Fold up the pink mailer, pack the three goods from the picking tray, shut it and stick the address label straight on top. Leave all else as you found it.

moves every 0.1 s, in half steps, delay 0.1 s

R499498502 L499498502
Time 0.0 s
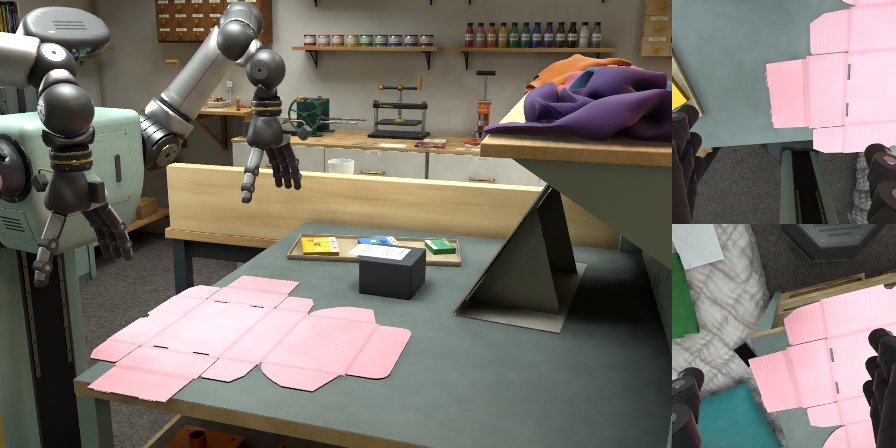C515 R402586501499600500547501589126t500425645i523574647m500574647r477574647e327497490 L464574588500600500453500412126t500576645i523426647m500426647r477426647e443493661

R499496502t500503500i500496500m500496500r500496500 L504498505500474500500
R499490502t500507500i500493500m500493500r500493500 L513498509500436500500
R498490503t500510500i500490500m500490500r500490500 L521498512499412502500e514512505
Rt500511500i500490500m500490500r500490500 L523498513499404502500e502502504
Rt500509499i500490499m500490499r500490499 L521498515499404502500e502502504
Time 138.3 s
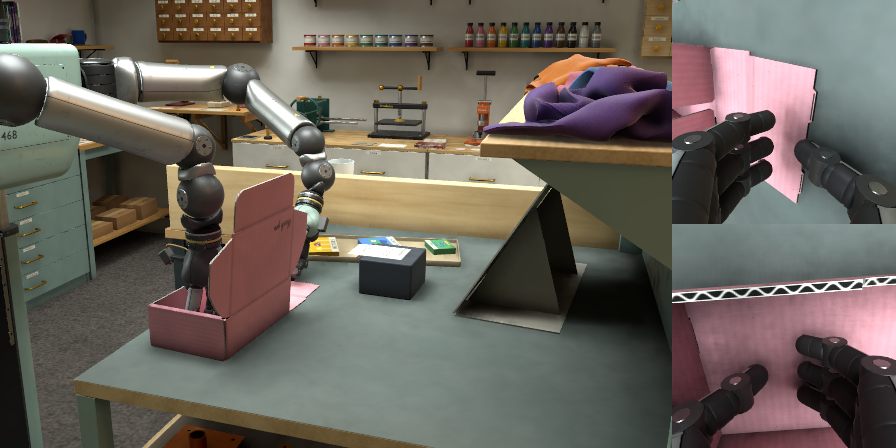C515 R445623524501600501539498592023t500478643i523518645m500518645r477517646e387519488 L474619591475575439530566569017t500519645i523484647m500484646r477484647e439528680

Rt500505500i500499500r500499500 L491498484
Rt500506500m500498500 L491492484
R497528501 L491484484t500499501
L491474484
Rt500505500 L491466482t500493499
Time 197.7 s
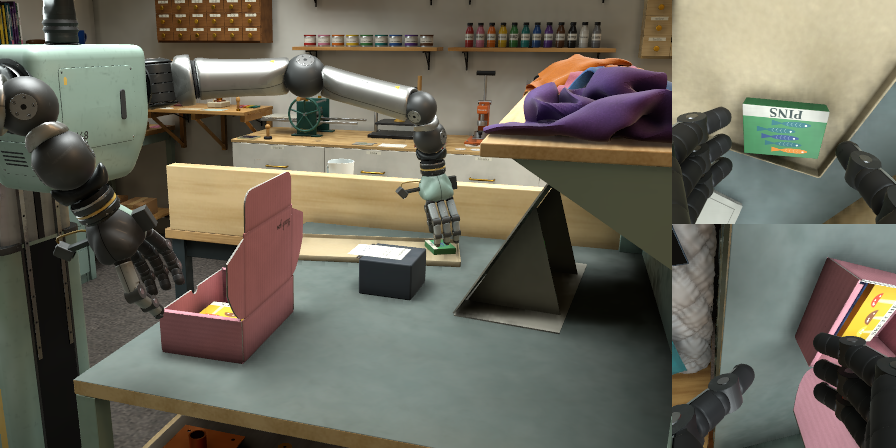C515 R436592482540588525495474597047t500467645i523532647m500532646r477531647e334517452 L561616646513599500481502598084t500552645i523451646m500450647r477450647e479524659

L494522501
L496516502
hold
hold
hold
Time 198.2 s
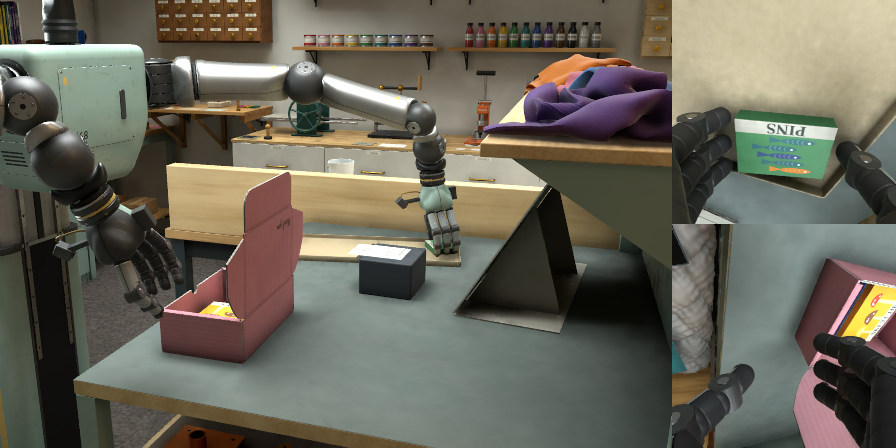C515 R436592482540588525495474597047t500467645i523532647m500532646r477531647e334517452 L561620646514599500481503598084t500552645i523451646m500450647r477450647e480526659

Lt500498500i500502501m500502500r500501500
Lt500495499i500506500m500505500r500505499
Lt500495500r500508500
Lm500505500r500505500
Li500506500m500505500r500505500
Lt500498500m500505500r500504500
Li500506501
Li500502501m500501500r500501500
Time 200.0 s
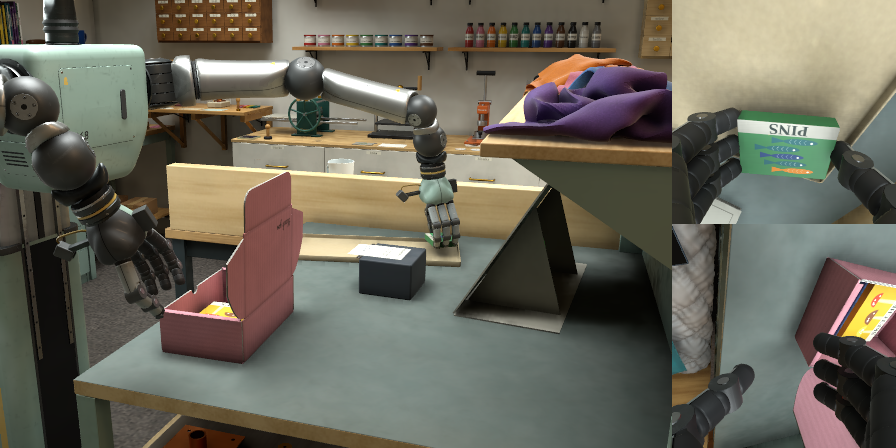C515 R436592482540588525495474597047t500467645i523532647m500532646r477531647e334517452 L561613647514599500481503598069t500545645i523458646m500459646r477458647e479522661

hold
hold
hold
hold
hold
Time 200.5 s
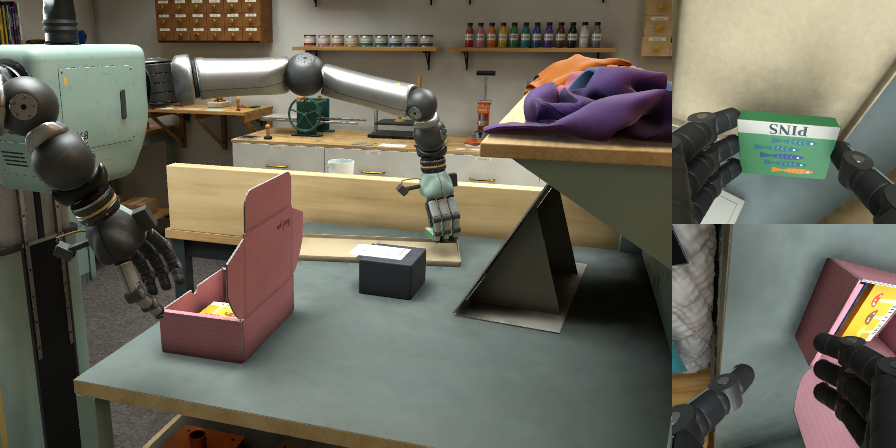C515 R436592482540588525495474597047t500467645i523532647m500532646r477531647e334517452 L561612646514599500481502598070t500546645i523458647m500459646r477458646e479521660

L494496501
hold
hold
hold
L492458502
L482424498500502500500
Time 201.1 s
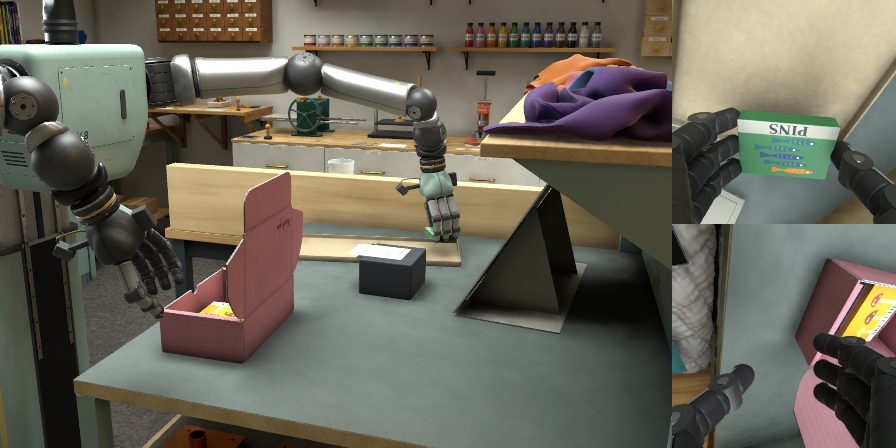C515 R436592482540588525495474597047t500467645i523532647m500532646r477531647e334517452 L560609646514599500481502598070t500546645i523458647m500459646r477458646e479519662

L451432479500504500500e485462550
L419464459502508501500
L404480446500512500500
L397490439499514502500
L393494436499514502500e482486536
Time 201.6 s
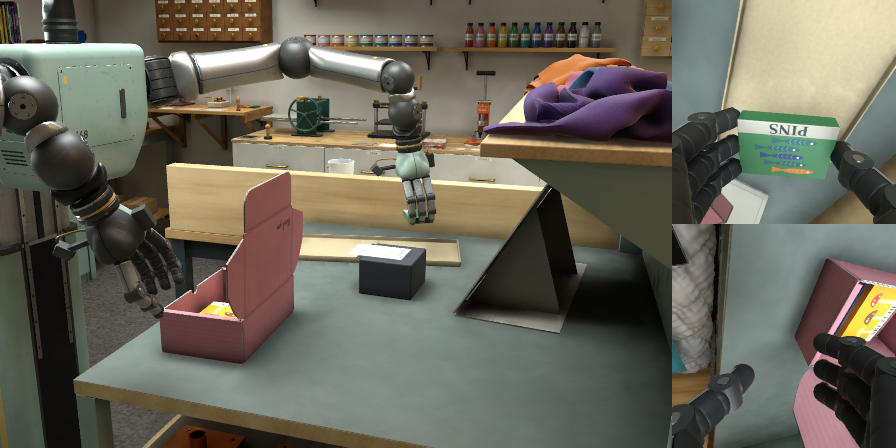C515 R436591482540588525495475597047t500467645i523532647m500532646r477531647e334516452 L540599635515599500489502599070t500546645i523458647m500459646r477458646e473512679

L393494434499514502500e485476521
L392492435499512502500e490472508
L390492437501512503500e496480499
L392494438499514502500e500488493
L395494438499514502500e502480487
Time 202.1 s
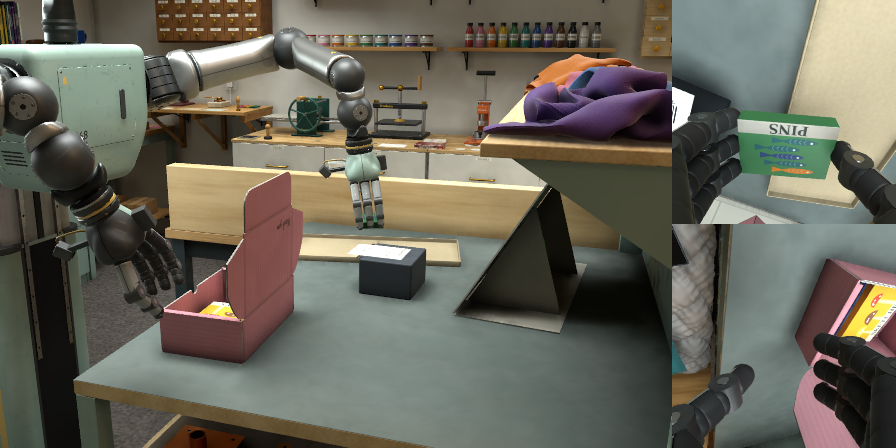C515 R436591482540588526495474597047t500467645i523532647m500532646r477531647e334517452 L511597618515599498502502600070t500546645i523458647m500459646r477458646e470506683

L393494436499512502500e506472470
L392494435499512502500e510474461
L393492436499514502500e512480455
L394492435499514502500e515484443
L397494434501514503500e517482429
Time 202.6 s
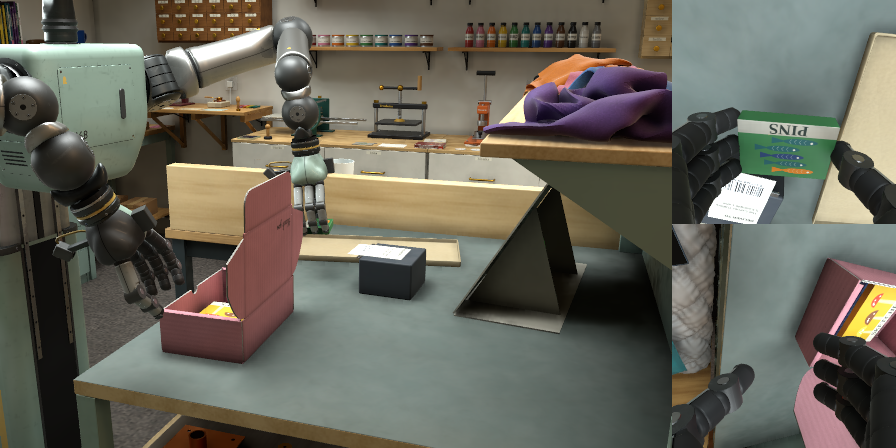C515 R436592482540588525495474597047t500467645i523532647m500532646r477531647e334517452 L482595601514599496514502599070t500546645i523458647m500459646r477458646e472500673

L403494429499512502500e513466414
L418494415499512502500e507458391
L435496400500512500500e504470377
L442498390500510500500e501488372
L445500392499510502500e493498379
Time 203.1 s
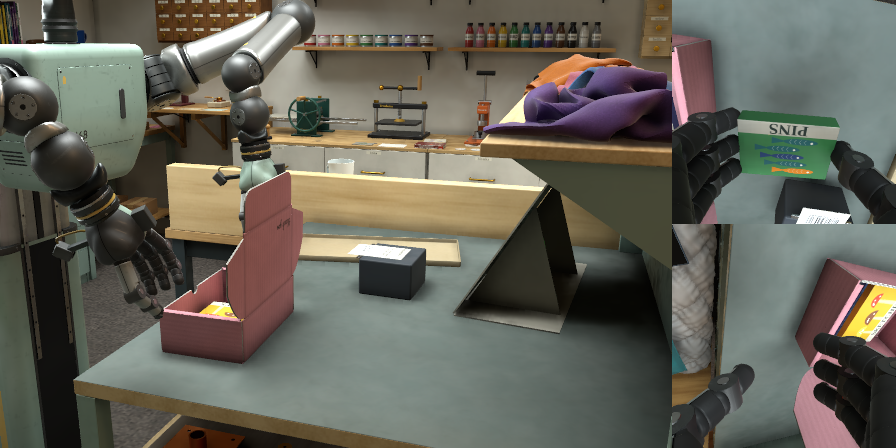C515 R436592482540588525495474597047t500467645i523532647m500532646r477531647e334517452 L461595576513599495525501597070t500546645i523458647m500459646r477458646e474492643

L459502397e488504390
L476504401497504501500e485508402
L485506405
L491506407
L493508411
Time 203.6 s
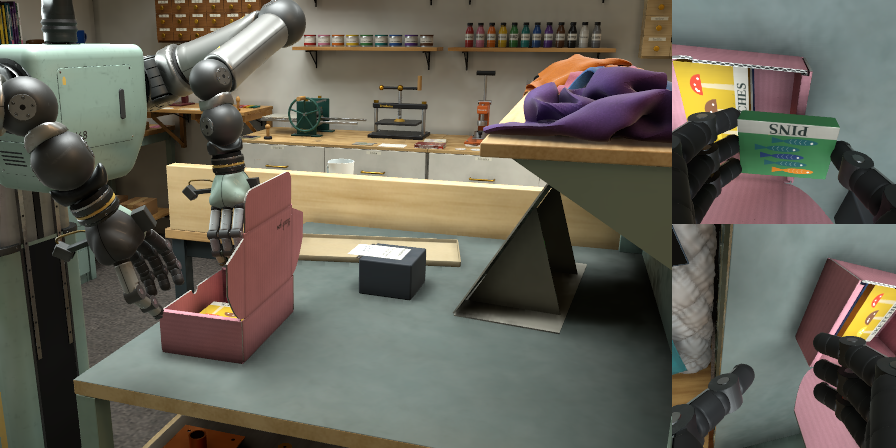C515 R436592482540588525495474597047t500467645i523532647m500532646r477531647e334516452 L454596549512599495528502596070t500546645i523458647m500459646r477458646e469494616

L496508417
L500508425
L501508438e472510445
L502504465
hold
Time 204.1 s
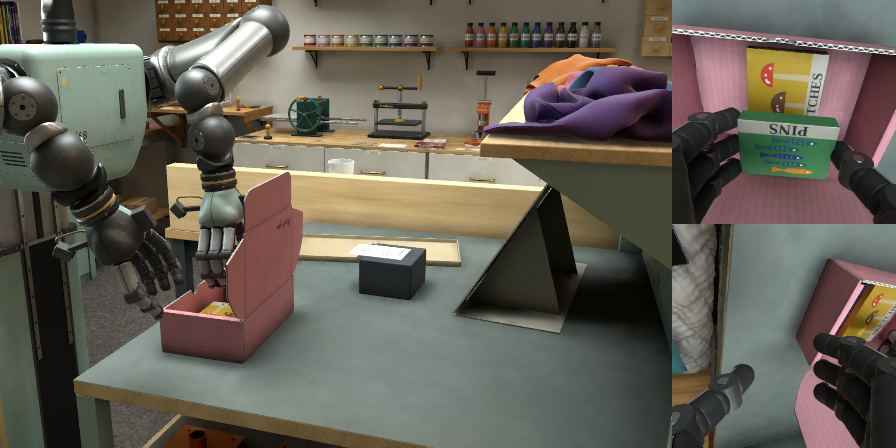C515 R436592482540588526495474597047t500467645i523532647m500532646r477531647e334516452 L454599530512599495528502596070t500546645i523458647m500459646r477458646e462497601

hold
hold
hold
hold
hold
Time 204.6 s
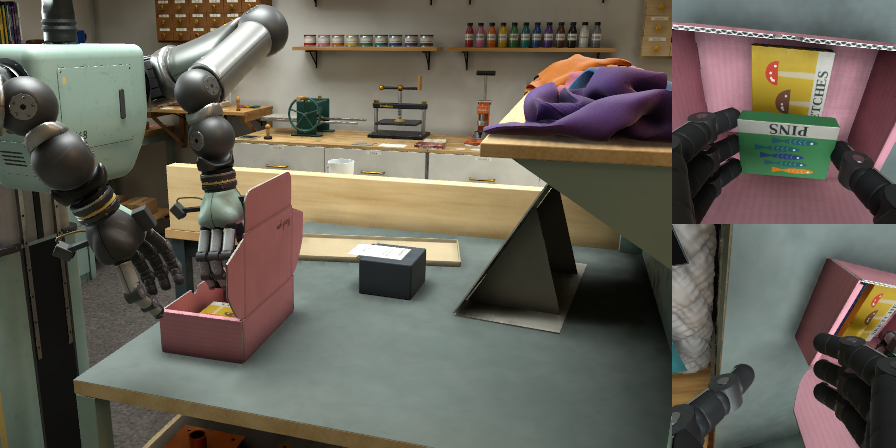C515 R436592482540588526495474597047t500467645i523532647m500532646r477531647e334516452 L454599530512599494528502596070t500546645i523458647m500459646r477458646e462497601

L501500503
hold
hold
hold
L498520503
L498544503
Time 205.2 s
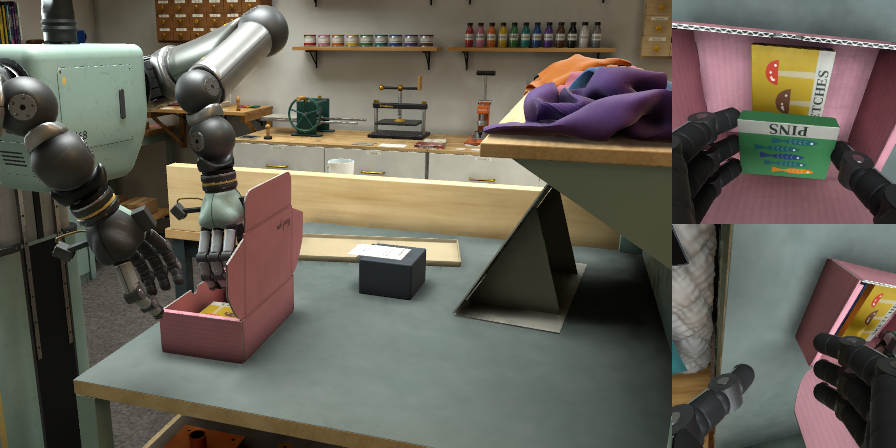C515 R436592482540588526495474597047t500467645i523532647m500532646r477531647e334516452 L454599530512599494528502596070t500546645i523458647m500459646r477458646e463499601

L501556503
L501554503
L499544504
L498530503
L499514502
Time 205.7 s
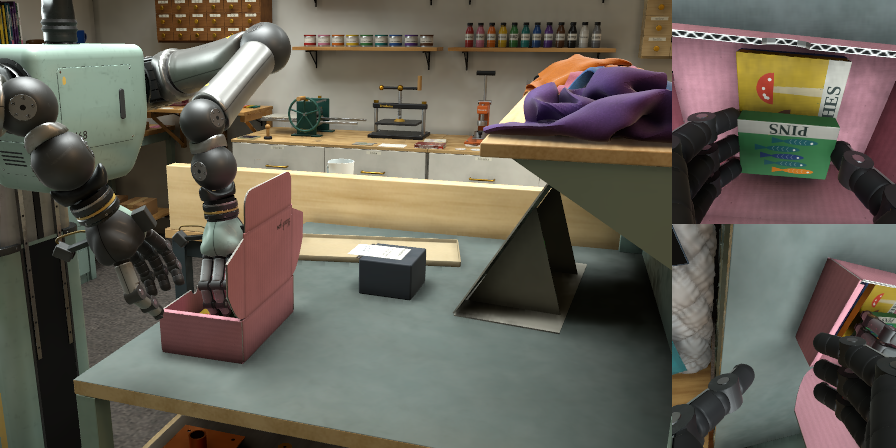C515 R436592482540588526495474597047t500467645i523532647m500532646r477531647e334516452 L454613531512599494528502596070t500546645i523458647m500459646r477458646e464507598

L498504503t500490500i500504500m500506500r500506500
Lt500497500i500501500m500502500r500502500
Lt500501500i500499500m500499500r500499500
hold
Li500499500m500499500r500499500
Lt500501500i500499500m500499500r500499500
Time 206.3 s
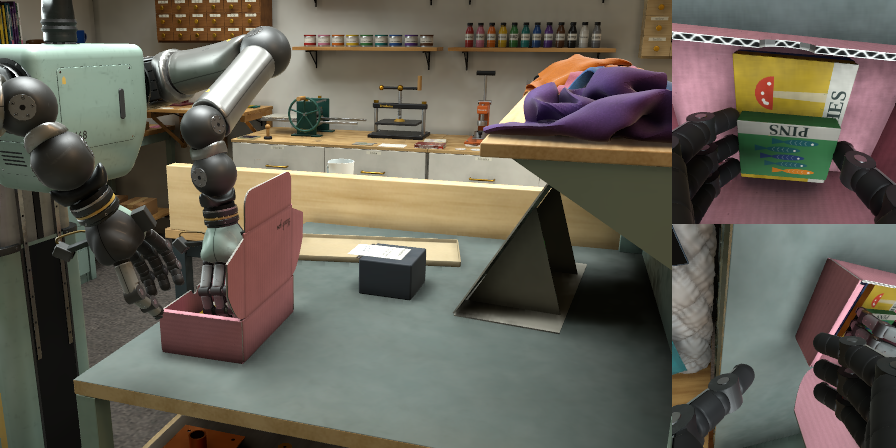C515 R436592482540588526495474597047t500467645i523532647m500532646r477531647e334516452 L454614530512599494528503596073t500548645i523457647m500457646r477457646e464508598

Lt500503500i500496500m500497500r500497500
Lt500507500i500491500m500492500r500492500
Lt500507500i500491500m500492500
Lt500504500i500495500
Lt500501500
hold
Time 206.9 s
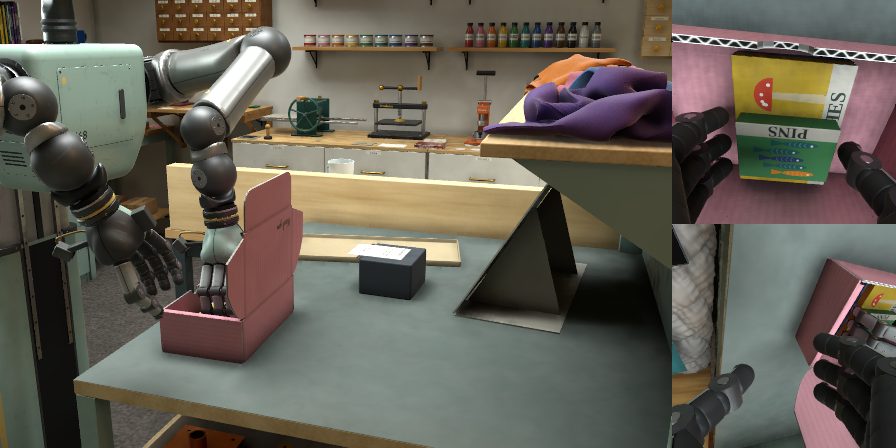C515 R436592482540588526495474597047t500467645i523532647m500532646r477531647e334516452 L454614531512599494528502596087t500553645i523448647m500449646r477449647e464508598

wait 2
L499474502
L498448503e494466505
L490426515e494450515
L483418532500502500500t500497500i500502500m500502500r500502500
L493438560497506498500t500493500i500505500m500506500r500505500
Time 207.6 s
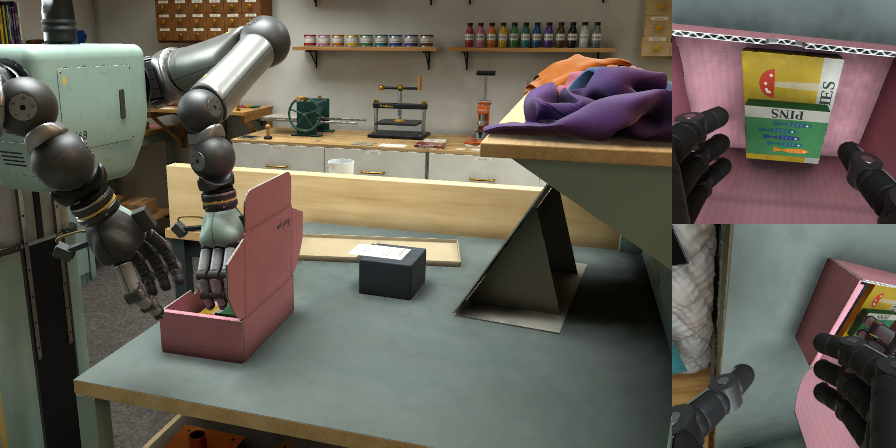C515 R436592482540588526495474597047t500467645i523532647m500532646r477531647e334516452 L453603532512599494528502596087t500553645i523448647m500449646r477449647e464498603

L504464585493512495500t500490500i500508500m500509500r500509500
L511478597491514496500t500489500i500511500m500511500r500511500
L510480599491514496500i500512500m500511500r500512500e528478604
L509480596491514496500t500494500i500512500m500512500r500512500e519478607
L507480589493514495500t500495500i500511500m500511500r500510500e514488604
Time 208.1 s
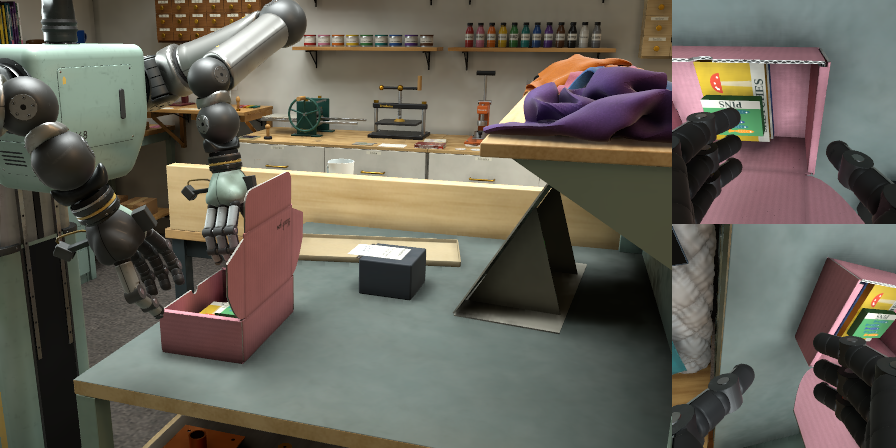C515 R436591482540588526495474597047t500467645i523532647m500532646r477531647e334516452 L455594555515598485539508592063t500542645i523461647m500461646r477462647e472491630

L502488557497508498500t500493500i500505500m500505500r500505500e508498566
Lt500495500i500504500m500504500r500504500
L499500502t500495500r500502500
L500500500500500500500t500495500
L499498502t500498500r500501500
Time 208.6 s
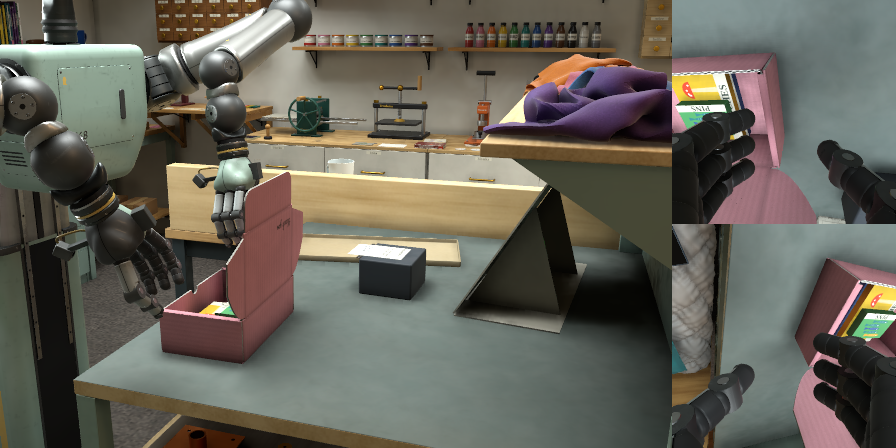C515 R436592482540588526495474597047t500467645i523532647m500532646r477531647e334517452 L456592564516597481544510589048t500535645i523469647m500470647r477470647e473491639

hold
L499498504t500498500i500501500
Re506492499 Lt500494499i500503500m500503500r500503500e503498495
R499500502 L499500502t500498500i500501500m500501500r500500501
Re506482499 Lm500499500r500499500e506494492
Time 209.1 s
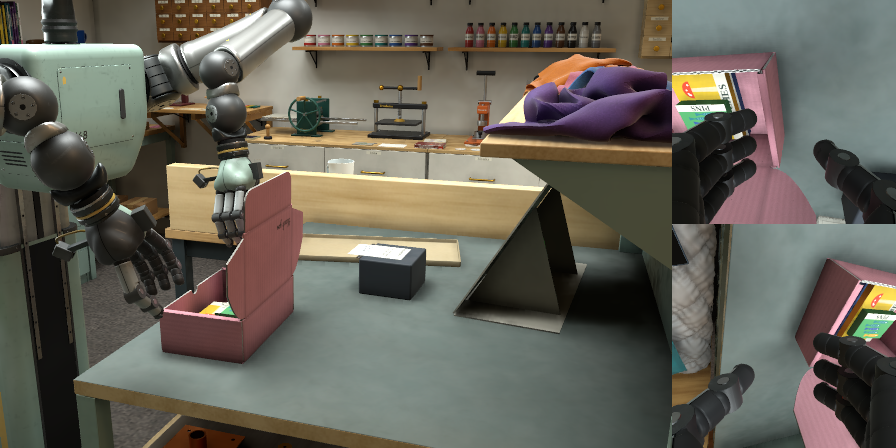C515 R436591482540588525495475597047t500467645i523532647m500532646r477531647e334516452 L456591565516597481544510589043t500531645i523471647m500471647r477471647e473490638

Re507478500 Li500499500m500499500r500499500e507494490
Re508474498 L501500503e508490488
Re508474498 Le508492488
Re511470498 Le508490488
R499500502e511468498 L498500503e508490488
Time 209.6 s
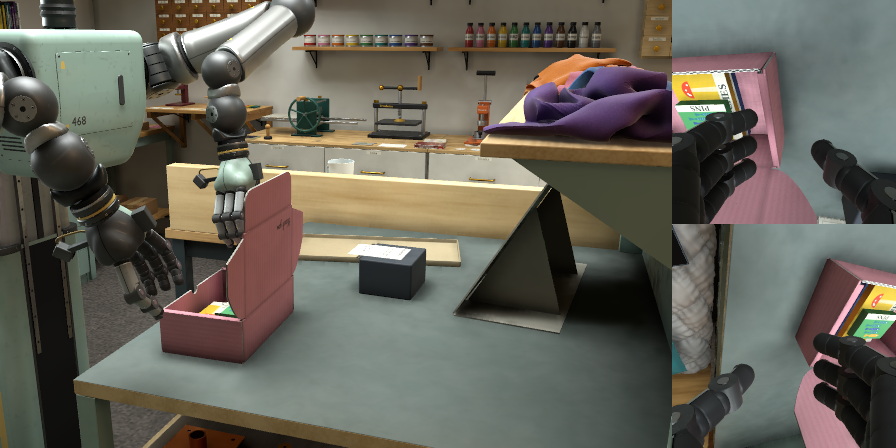C515 R436592482540588526495474597047t500467645i523532647m500532646r477531647e336509452 L456592564516597481544510589043t500531645i523471647m500471647r477470647e475487636

Re513468499 Le508490488
Re514468497 Le508490488
R499498504e516464499 Le506488487
R501498503e516468499 L499500504500502500500e506490487
Re516468499 L499500504e507490490
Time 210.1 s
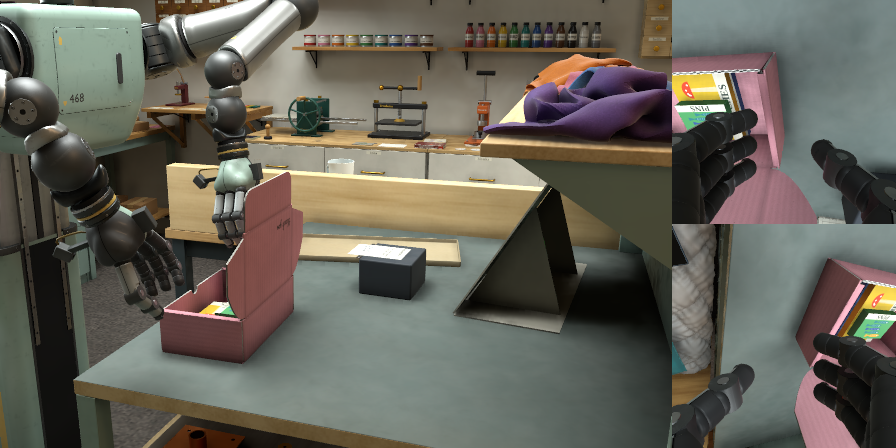C515 R436592482539588526495474597047t500467645i523532647m500532646r477531647e338500451 L456592564516597481544510589043t500531645i523470647m500471647r477470647e477484633

Re517464500 Le505490489
Re517468500 Le505492489
Re517470500 Le504490491
Re517470500 Le504490491
R501496503e516476499 L499498504e503494492
